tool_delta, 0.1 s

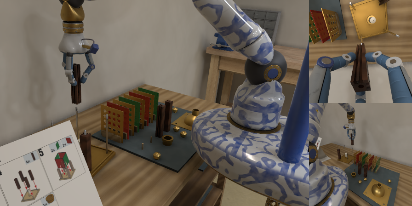R -231 288 837, 1 100 1, -92 1 -39, 21, tips 0 -19 146, 16 9 146, -16 9 146. Base. Camera 542, 2 39 92, 100 -6 0

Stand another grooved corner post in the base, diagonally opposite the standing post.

R500500502500500500485t500511495i490493495m511491494 B500500500
